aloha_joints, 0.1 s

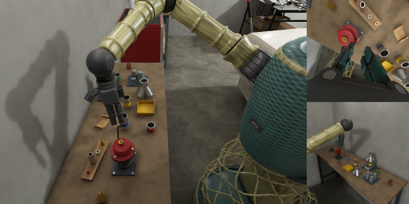R joints 126 38 56 102 -58 -75 -130, 722 -146 240, -8 7 -99, 3 -100 -7, 30. Torso joints 589. Camera 688 374 735, -17 -75 -64, -98 22 0
[2.200, 0.657, 0.979, 1.784, -1.012, -1.317, -2.276, 0.27, 0.589]

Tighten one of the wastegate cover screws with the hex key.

[2.229, 0.629, 0.974, 1.835, -1.083, -1.296, -2.288, 0.27, 0.589]
